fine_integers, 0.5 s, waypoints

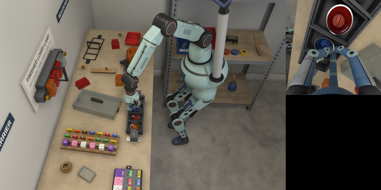R 446 301 43, -2 -2 -100, 98 -18 -2, 0, tips 0 -9 146, 7 3 146, -6 3 146. Base. Camera 506 1306 1323, -8 -65 -76, -99 12 0
44597,30051,4273,24079,20169,-409,0,0,-903,14649,686,318,14555,-587,273,14621,0,0,0

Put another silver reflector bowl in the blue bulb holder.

44577,29949,4973,24079,20170,-409,488,0,-1263,14692,1021,444,14594,-919,407,14663,17,-5,-4
